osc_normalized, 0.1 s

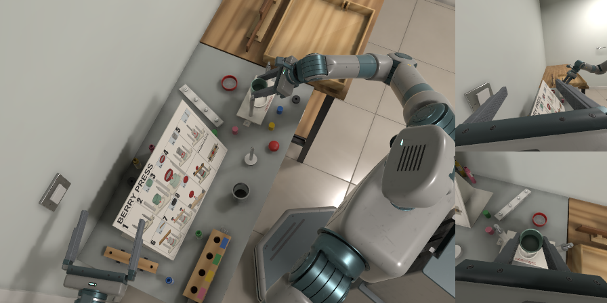R 587 -205 100, 56 25 -79, 40 -92 0, 57. L 521 449 407, 54 -84 -7, -84 -54 -2, 128. Base. Camera 176 431 1434, 23 -27 -93, -75 -66 0

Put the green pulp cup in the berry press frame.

[0.000, 0.000, -0.060, 0.002, -0.003, 0.001, 0.27, 0.002, 0.000, -0.001, 0.000, 0.000, 0.000, -1.00, 0.000, 0.000, 0.000]
